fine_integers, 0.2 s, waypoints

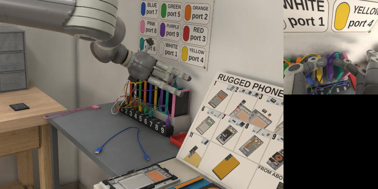R 766 -249 184, 75 -48 -46, -52 -85 4, 19, tips 0 -23 158, 30 112 167, 0 19 161, -30 115 165. Base. Camera -263 -810 473, 80 53 -29, 56 -83 4
76599,-24852,18412,23613,-6327,14151,1890,0,-2272,15755,3034,11231,16672,0,1948,16079,-3034,11519,16452,0,0,0

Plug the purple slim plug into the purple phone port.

76765,-24980,18959,24156,-6105,13753,2087,0,-2546,15877,3034,12331,15772,0,1954,16065,-3034,12419,15752,-7,-1,-2
